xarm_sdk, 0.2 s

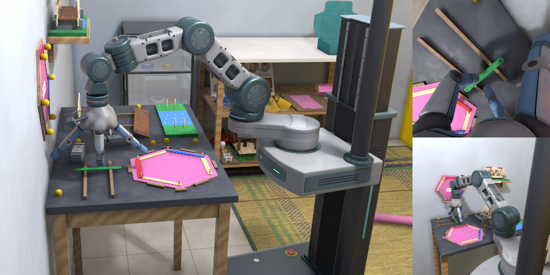R 686 -24 826, 0 1 -100, -15 -99 0, 19, tips 0 -19 158, 124 0 139, 0 19 158, -124 0 138. Camera 903 1321 1442, -34 -86 -38, -93 35 4
arm.set_servo_cartesian([686.0, -23.6, 826.2, -179.7, 0.3, -8.9])
arm.set_gripper_position(101)
arm.move_thumb(0.0, -19.3, 157.8)
arm.move_index(123.6, 0.0, 138.5)
arm.move_middle(0.0, 18.8, 157.7)
arm.move_ring(-123.8, 0.0, 138.4)

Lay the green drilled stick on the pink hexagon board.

arm.set_servo_cartesian([686.8, -21.8, 821.5, -180.2, -0.2, -8.9])
arm.set_gripper_position(100)
arm.move_thumb(0.0, -19.8, 157.9)
arm.move_index(124.0, 0.0, 138.7)
arm.move_middle(0.0, 18.1, 157.7)
arm.move_ring(-123.2, 0.0, 138.6)
